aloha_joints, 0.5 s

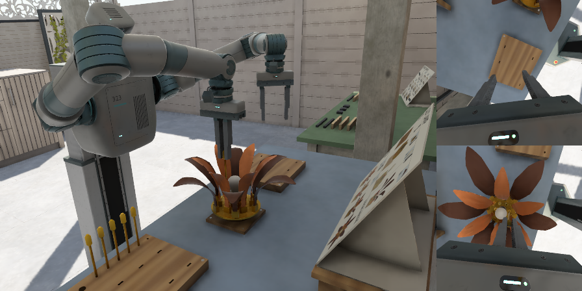R joints 116 17 -105 106 -68 77 -6, 523 -5 211, 0 0 -100, -100 1 0, 12. L joints 121 56 -108 111 -72 91 -7, 536 328 246, 0 0 -100, -87 -50 0, 73. Torso joints 665. Base. Camera 1031 -770 578, -53 77 -34, 83 55 -5
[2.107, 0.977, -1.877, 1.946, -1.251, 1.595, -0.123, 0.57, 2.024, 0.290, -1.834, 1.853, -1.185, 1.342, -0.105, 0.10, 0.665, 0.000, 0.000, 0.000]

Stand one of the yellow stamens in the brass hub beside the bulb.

[2.107, 0.977, -1.877, 1.946, -1.251, 1.595, -0.123, 0.57, 2.004, 0.287, -1.846, 1.860, -1.209, 1.324, -0.094, 0.00, 0.665, 0.000, 0.000, 0.000]
